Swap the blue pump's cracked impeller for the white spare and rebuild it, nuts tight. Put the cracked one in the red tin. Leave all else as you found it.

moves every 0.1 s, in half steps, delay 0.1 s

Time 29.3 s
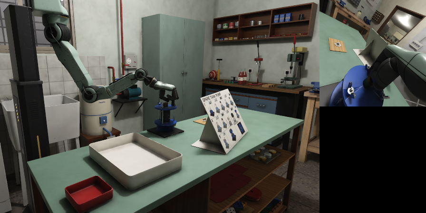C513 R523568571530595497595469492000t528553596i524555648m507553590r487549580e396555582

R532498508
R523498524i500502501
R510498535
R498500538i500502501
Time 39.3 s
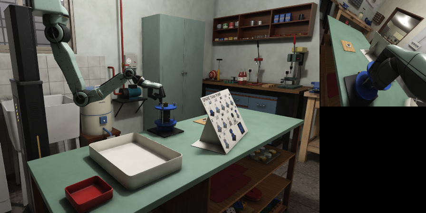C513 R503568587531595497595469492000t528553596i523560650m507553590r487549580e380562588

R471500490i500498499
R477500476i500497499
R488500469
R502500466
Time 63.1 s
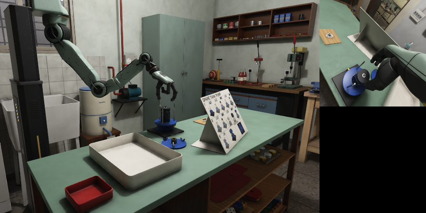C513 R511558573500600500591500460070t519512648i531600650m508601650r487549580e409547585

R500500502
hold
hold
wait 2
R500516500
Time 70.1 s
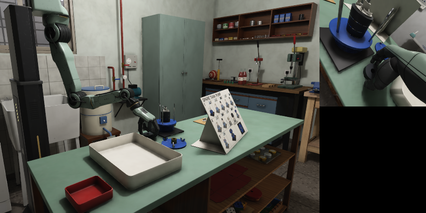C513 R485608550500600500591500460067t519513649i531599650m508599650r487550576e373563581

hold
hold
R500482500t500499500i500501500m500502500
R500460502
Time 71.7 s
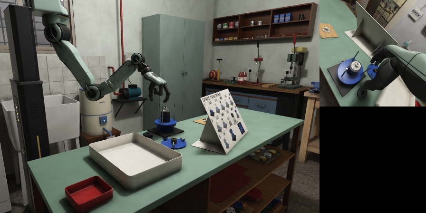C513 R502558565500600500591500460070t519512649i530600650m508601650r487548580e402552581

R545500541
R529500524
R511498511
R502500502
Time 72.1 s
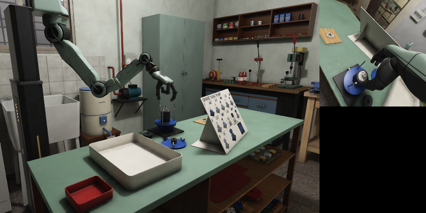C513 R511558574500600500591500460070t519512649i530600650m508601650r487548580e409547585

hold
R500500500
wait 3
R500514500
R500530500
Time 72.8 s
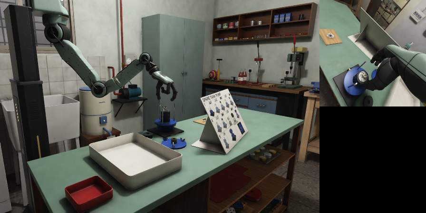C513 R511558574500600500591500460070t519512649i530600650m508601650r487548580e409547585

R498550500
R500566500
R500570500
R500562502
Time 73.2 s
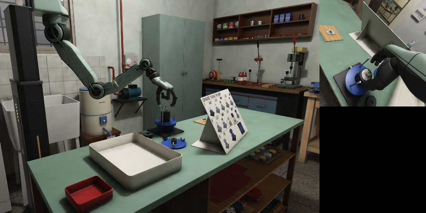C513 R511569574500600500591500460070t519512649i530600650m508601650r487548580e405550585

R498544502
R498526500
R500512500
hold
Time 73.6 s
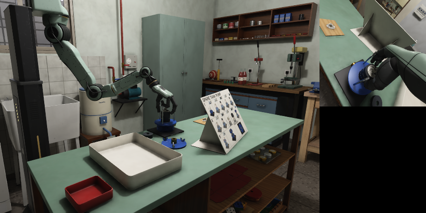C513 R511579574500600500591500460070t519512649i530600650m508601650r487548580e401552586

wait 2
Rt500504500i500497500m500497500
Rt500506500i500495500m500495500
Ri500495500m500495500
Rt500504500i500495500m500495500
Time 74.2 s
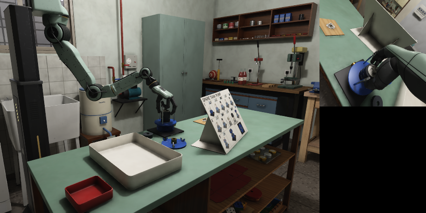C513 R511580574500600500591500460066t520514649i530598650m508599650r487548580e401552586

Rt500504500i500495500m500495500
Ri500495500m500495500
Rt500499500i500495500m500499500
Rt500504500i500499500m500499500
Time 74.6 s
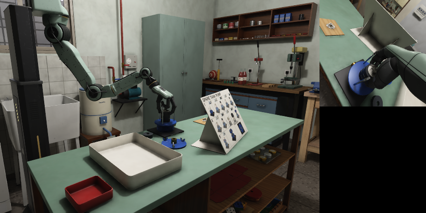C513 R511580574500600500591500460055t520519649i530592650m508593650r487548580e401552586

Rt501512498i500496499m500496498r500500497
Rt501520497i499493499m500492498r500500496
Rt501519497i499492499m500491498
Rt501519497i499489498m500489498r500500497
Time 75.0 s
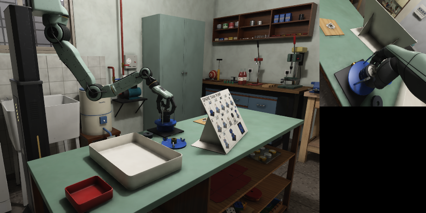C513 R511580574500600500591500460052t520520648i531591650m508592649r487549577e401552586

Rr500500497
Rr500500497
Rr500501497
R500488500
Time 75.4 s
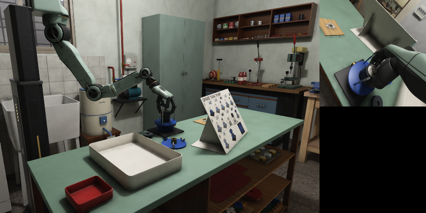C513 R511580574500600500591500460051t520520648i531590650m508591650r487549574e401552586

R500470500t501520497i499491499r500501497
R500444500
R500418500r500501497
R504410504
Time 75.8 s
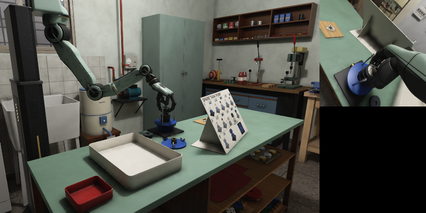C513 R511573574500600500591500460051t520520649i531590650m508591650r487550570e403551586

R509424511500502502500
R524448528500504502500
R545474553500506500500
R556496568500508500500
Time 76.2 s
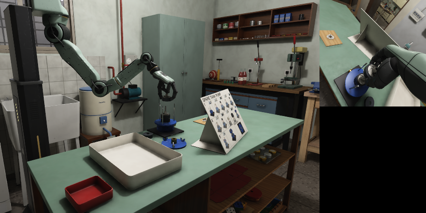C513 R514557577500600500591500458051t520520649i531590650m508591650r487551568e412545587

R559508572500510500500
R552528563500512500500
R537556544498514500500
R524582530498514498500
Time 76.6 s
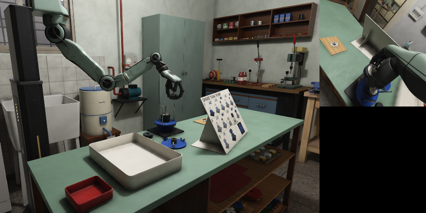C513 R525558590499600500588501452051t520521649i531590650m508591650r487551568e420537595

R519598523500514496500
R515606521500514498500
R515606521500512498500
R515598519500510498500
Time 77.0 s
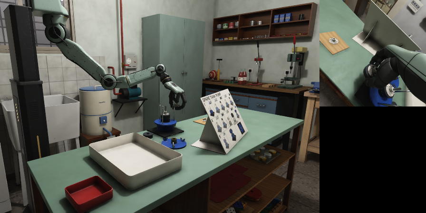C513 R531579597499600500581501442051t520521649i531590650m508591650r487551568e421537599

R511586513500508498500
R508574507
R502566502
R500552502
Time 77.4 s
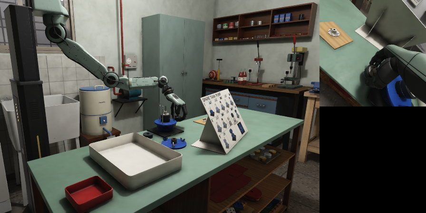C513 R534597600499600500578501437050t520521649i531588650m508592650r487551568e424533601

R498540500
R498526500
hold
hold
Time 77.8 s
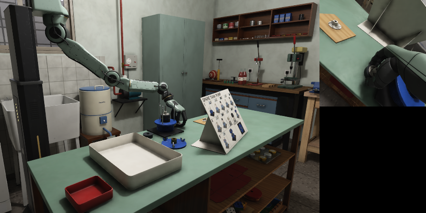C513 R534608601499600500578500437050t520521649i531588650m508592650r487551568e425532602

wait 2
Rt500510499i499496500m500494499
Rt500501500i500499500m500499500
Rt500499500i500501500m500501500
R500502500
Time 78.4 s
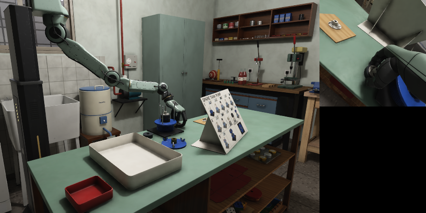C513 R534608601500600500578500437050t520521649i531588650m508592650r487551568e425532602

Rt500500499i500501500m500501500
Rt500499500i500502500m500501500
Rt500496500i500505500m500505500r500500501
Rt500493500i500509500m500507500r500498506
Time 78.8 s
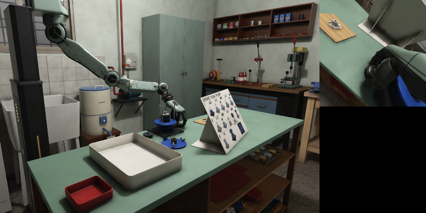C513 R534608601500600500578500437054t520519648i531590650m508594650r487551568e425532602

Rt500495500m500505500r500497507
Rm500501500r500498507
Rr500500506
hold
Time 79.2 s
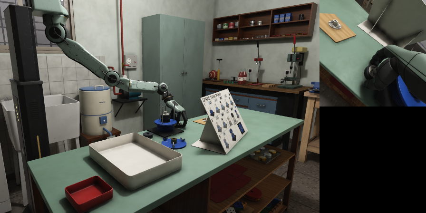C513 R534608601500600500578500437067t520513649i531598650m508600650r487548574e425532602

Rt500501500
Rr500500501
hold
hold
R500484500t500499500i500502500m500501500
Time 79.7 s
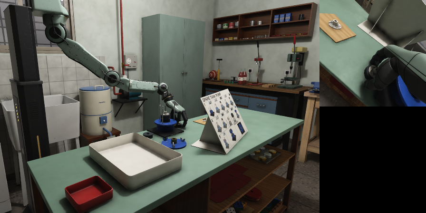C513 R534608601500600500578500437067t520513649i531599650m508599650r487548579e425532602

R500466498
R496444496
R493426492500498500500
R487418483500496500500
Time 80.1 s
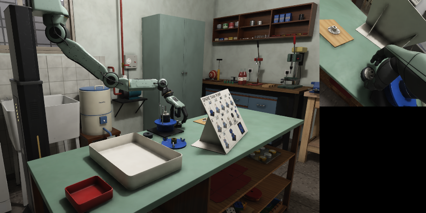C513 R534599600500600500578500437069t520512649i531601650m508600650r487548579e423534601

R479420477500492502500
R476418472500490502500
R476414470500488502500
R474416466500486502500
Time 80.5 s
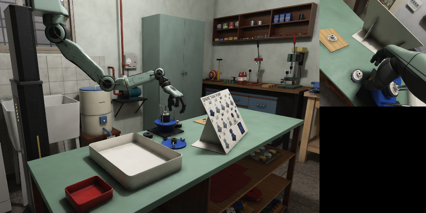C513 R530583596501600500581500442069t520512649i531601650m508600650r487548579e418539598

R470418462500484502500
R463428454500484502500
R454440443500484502500
R452458441500486502500
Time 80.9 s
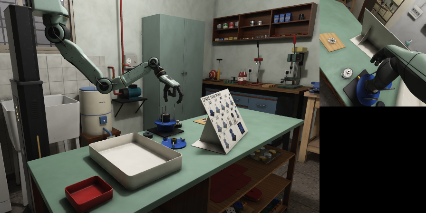C513 R523565587501600500587499451069t520512649i531601650m508600650r487548579e415542593

R454476443500490502500
R463490456500494502500
R476498472500496502500
R489500485
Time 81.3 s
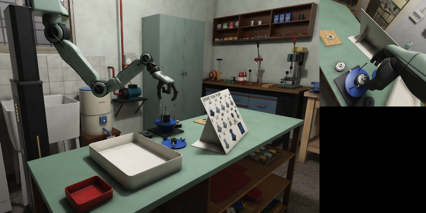C513 R513558575501600500591499459069t520512649i531601650m508600650r487548579e410546586

hold
hold
hold
hold
hold
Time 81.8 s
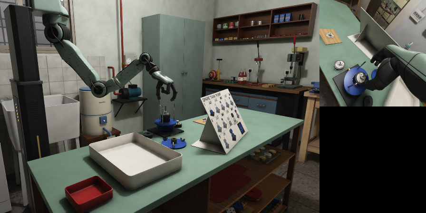C513 R511558574500600500591500459069t520512649i531601650m508600650r487548579e409547585

hold
R500516500
R500538500
R498564500
R498580500
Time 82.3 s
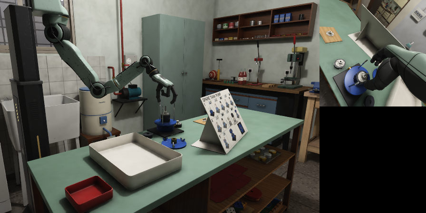C513 R511562574500600500591500459069t520512649i531601650m508600650r487548579e408548585

R498586500
R500578500
R500558500
R500534500
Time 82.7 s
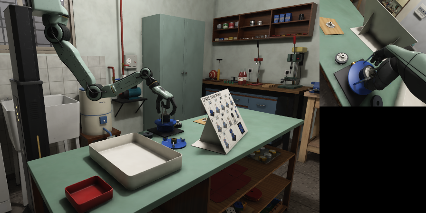C513 R511582574499600500591501459069t520512649i531601650m508600650r487548579e401552586

R498516500
hold
hold
hold
Rt500502500i500498500m500498500
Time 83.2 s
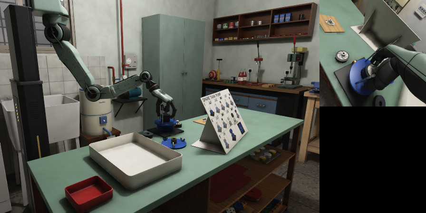C513 R511585573500600500591500459069t520512649i531601650m508600650r487548579e400553586

Rt500506500i500495500m500495500
Rm500495500
Rt500505500i500495500m500494500
Rt500504500i500495500m500494500
Rt500504500i500495500m501494500
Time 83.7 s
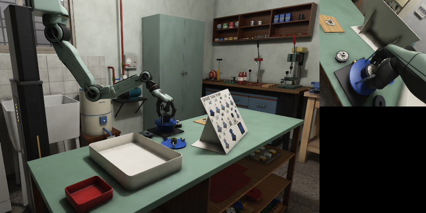C513 R511585573500600500591500459058t520518649i531595650m508594650r487548579e400553586

Rt500499500i500494500m501500499
Rt499500500i500499500m500498499
Rt500508499i499497499m500495498r500500499
Rt501517498i499494499m499492498r500500496
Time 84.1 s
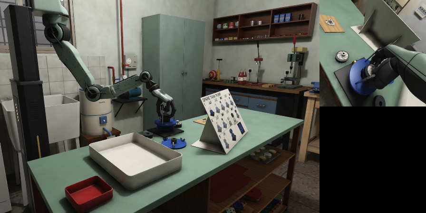C513 R511585573500600500591500459055t520517649i531591650m508592650r487548579e400553586

Rt502521497i499492499m500490498
Ri499492499r500500496
Rt501520497i499490499m500489498r500500497
Rr500500497
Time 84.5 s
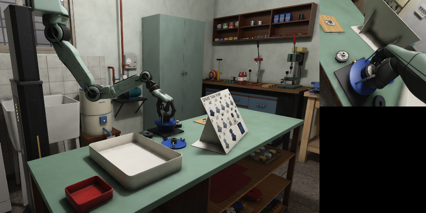C513 R511585573500600500591500459052t520520649i531591650m508591650r487548576e400553586

Rr500501497
R500496500
R500482500i499491498r500501497
R500460500
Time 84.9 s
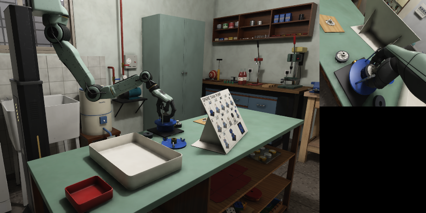C513 R511585573500600500591500459051t520520649i531590650m508590650r487549571e400553586

R502430500r500501498
R500406502
R500402500r500502498
R498412496
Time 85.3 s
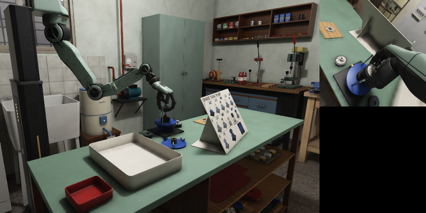C513 R511571574500600500591499459051t520520649i531590650m508590650r487550569e404551586

R489438481502502502500
R478464463
R464484438500506500500
R451500417500510500500
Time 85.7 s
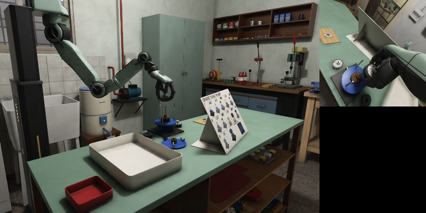C513 R509556569500600500591500458051t520520649i531590650m508590650r487552567e408547583

R450518413500512500500
R451536417500512502500
R460560429500512502500
R468580442498514500500
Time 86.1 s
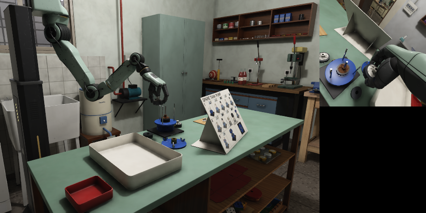C513 R499559553501600501588500452051t520520649i531590650m508590650r487552567e401552577

R469590450498514500500
R471590452498512500500
R471590450500512500500
R473588452500510500500
